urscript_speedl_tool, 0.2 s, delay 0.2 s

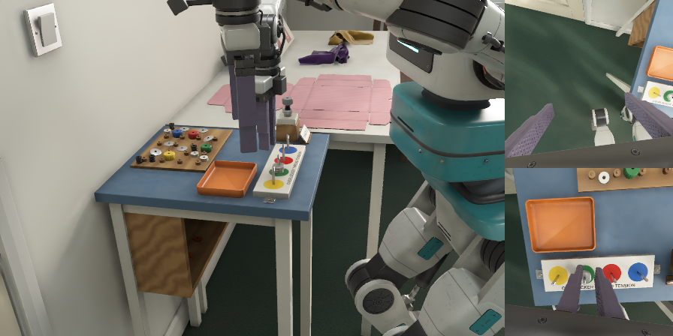R 14 475 1081, 0 100 0, 42 0 91, 21. L -27 303 753, 0 100 0, -12 0 99, 128. Base. Camera 561, -2 45 89, 100 4 0

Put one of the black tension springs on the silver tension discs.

speedl(in_tool([0.238, 0.028, 0.011, -0.03, 0.00, 0.27]), a=5) # right
rq_move(213) # right
speedl(in_tool([0.000, 0.000, 0.000, 0.00, 0.00, 0.00]), a=5) # left
rq_move(0) # left
set_base([0.000, 0.000, 0.00])
